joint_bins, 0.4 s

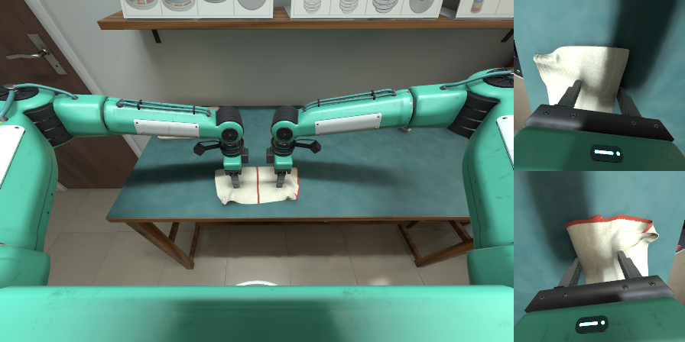R joints 99 28 -109 109 93 -74 -12, 518 -74 797, 0 0 -100, -100 -2 0, 69. L joints 95 28 -104 109 90 -77 -8, 515 68 798, 0 -1 -100, 100 3 0, 68. Torso joints 498. Base. Head 0 50. Camera 132 0 1285, 64 0 -77, 0 -100 0

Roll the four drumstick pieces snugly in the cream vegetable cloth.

127 127 129 121 130 127 122 193 128 127 129 122 128 128 124 194 128 128 128 128 128 128
